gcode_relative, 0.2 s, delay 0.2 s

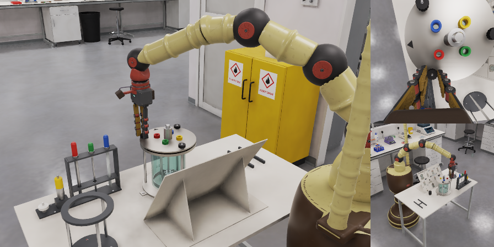R 691 359 236, -1 -1 -100, -100 9 1, 24. Base. Camera -375 920 810, 74 -53 -41, -58 -82 1

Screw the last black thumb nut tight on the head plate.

G91 G1 X0.5 Y-0.6 Z0.1 A0.0 B0.2 C-12.4 S0.4
